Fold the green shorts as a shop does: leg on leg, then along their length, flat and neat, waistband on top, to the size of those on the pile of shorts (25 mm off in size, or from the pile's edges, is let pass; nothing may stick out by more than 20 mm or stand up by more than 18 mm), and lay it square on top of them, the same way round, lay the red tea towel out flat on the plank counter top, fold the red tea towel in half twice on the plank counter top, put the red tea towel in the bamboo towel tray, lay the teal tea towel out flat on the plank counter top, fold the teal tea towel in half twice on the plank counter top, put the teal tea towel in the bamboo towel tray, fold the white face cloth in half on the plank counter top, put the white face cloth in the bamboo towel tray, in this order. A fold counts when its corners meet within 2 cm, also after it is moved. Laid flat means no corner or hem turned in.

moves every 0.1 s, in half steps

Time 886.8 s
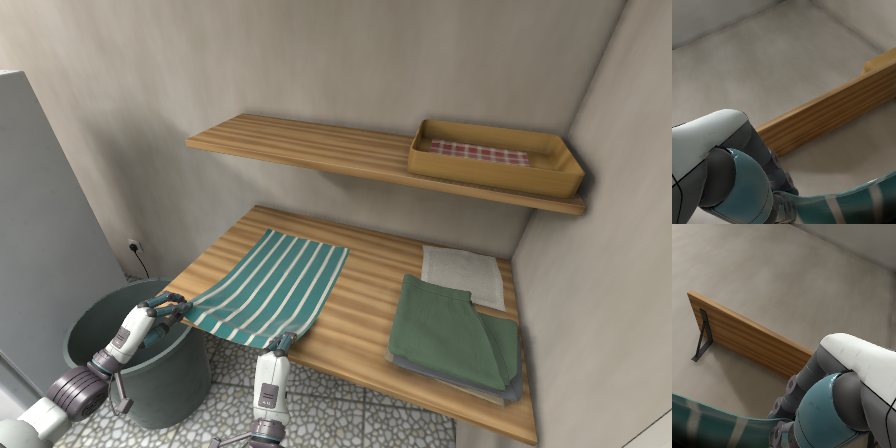C535 R475661361515534593507406533000t522546654i532561655m506561655e441666192 L407662385549534580483594470000t520451654i530436655m506437654e321666235

R502482506496500501500 L501482504
R501490502 L501488502
R500496500
hold
hold
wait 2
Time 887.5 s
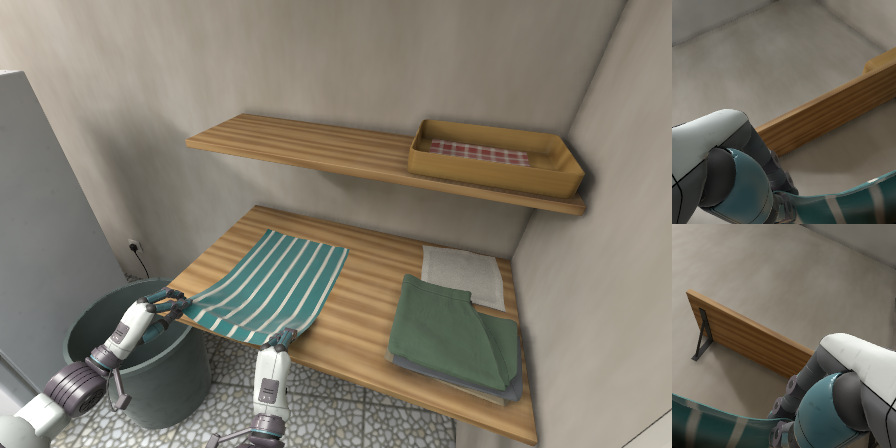C535 R475659361514536592508407535000t522546654i532561655m506561655e443666192 L407660385549535580483594469000t520451654i530436655m506437654e320665236

R501488504498500501500 L501488502496500501500
R504474505494500502500 L502474506492500503500
R505456509491500503500 L501456510491500503500
R506446511487500505500 L502446512489498504500
R506432513485500505500 L502432512487498505500
